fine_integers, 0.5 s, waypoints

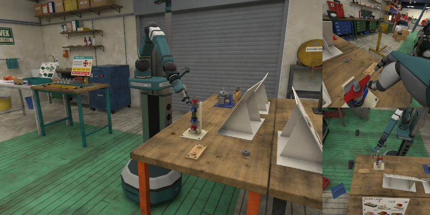R 384 604 204, -22 48 -85, 92 40 0, 24, tips 15 20 124, 15 74 125, 6 43 74. Base. Camera 1346 1147 471, -77 -58 -26, -60 80 -2
38366,60371,20354,-14469,-22120,-4088,2395,1540,1968,12419,1516,7392,12525,643,4334,7395,0,0,0

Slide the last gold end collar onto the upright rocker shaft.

38290,58127,24529,-14640,-22040,-4176,2414,1567,2039,12430,1513,7367,12525,642,4351,7374,-16,0,2
